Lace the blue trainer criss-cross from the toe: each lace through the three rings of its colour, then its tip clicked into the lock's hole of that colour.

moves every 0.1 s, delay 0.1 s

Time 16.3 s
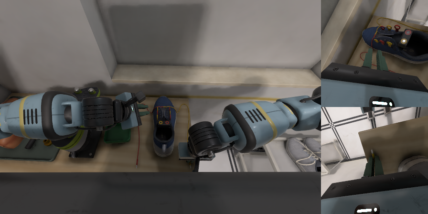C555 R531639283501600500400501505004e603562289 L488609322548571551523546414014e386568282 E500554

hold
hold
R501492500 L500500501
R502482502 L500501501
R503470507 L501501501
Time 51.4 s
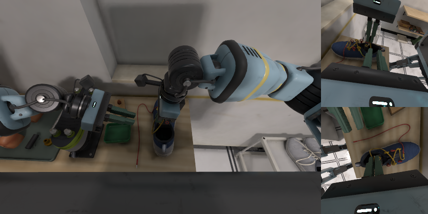C555 R500598307480598502504499600004e587554298 L481589300589545498498499400014e366558262 E500554

R505504504500500483500
R504504503500500485500
R504506504500500487500
R503507503500500491500
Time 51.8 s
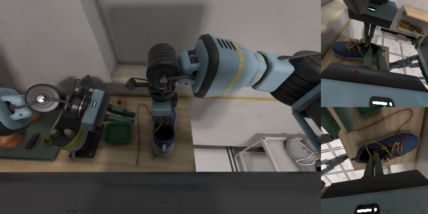C555 R502600309503600501504499600004e577550301 L481589300589545498498499400014e366558262 E500554

R501507501
R500505500
hold
hold
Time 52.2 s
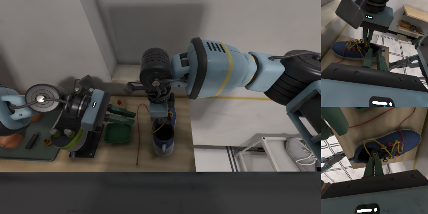C555 R502602309506600501504499600004e575550301 L481589300589545498498499400014e365558262 E500554

hold
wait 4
R500501501501500499500
R500503501
R500504501
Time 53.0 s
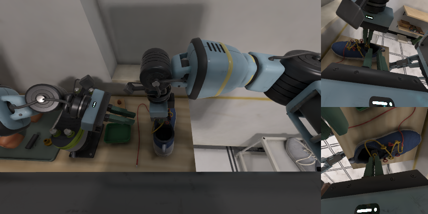C555 R502603309507600502504498600004e575550301 L481589300589545498498499400014e365558262 E500554

R500506500
R500507500
R500507500
R500508500
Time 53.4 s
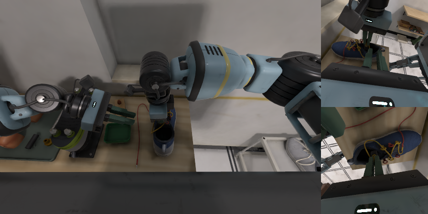C555 R502605310507600502503498600004e575551301 L481589300589545498498499400014e366558262 E500554

R500509500
R500511500
R500512500
R500511500
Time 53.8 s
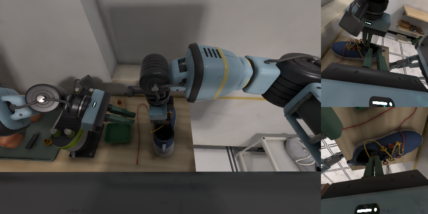C554 R502606310507600502503497600005e575552301 L481590300589545498498499400014e366558263 E500554

hold
hold
hold
hold
R501502500 L499502499503502501500
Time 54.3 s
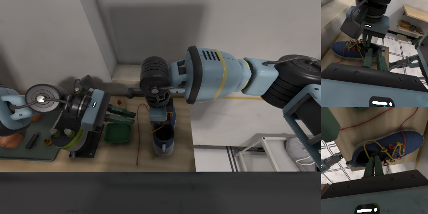C554 R502607310507600502503498600004e575553301 L481589300589545498498499400014e365558262 E500554

R501500500 L498504498506506503500
R501499500 L497505496508509504500
R501499500500500499510 L496506494510511505500
R500499500 L495508493511513506500e502496505
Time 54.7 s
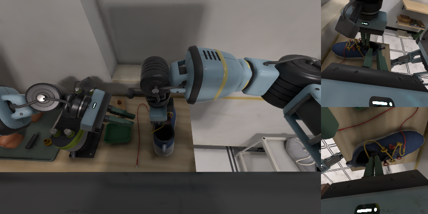C555 R502607309507600502503498600005e575552301 L480591298587550494488509401014e366558263 E500554

L495508494511513507500
L496508494511513506500
L496508494512513506500
L495509494511513506500
